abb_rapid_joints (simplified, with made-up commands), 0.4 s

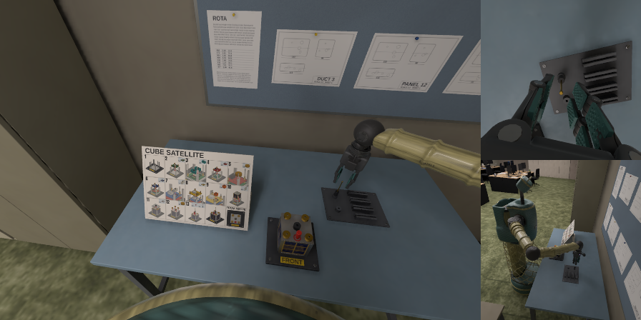R joints 89 46 81 98 89 81 73, 777 -212 126, 0 1 -100, -35 -94 -1, 35. Torso joints 712. Base. Camera 129 24 746, 70 22 -68, 30 -95 0
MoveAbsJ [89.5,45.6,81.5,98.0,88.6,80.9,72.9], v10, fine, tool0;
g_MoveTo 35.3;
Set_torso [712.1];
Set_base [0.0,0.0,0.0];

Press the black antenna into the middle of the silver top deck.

MoveAbsJ [83.6,44.9,82.4,96.3,84.3,78.1,72.6], v200, fine, tool0;
g_MoveTo 28.0;
Set_torso [716.6];
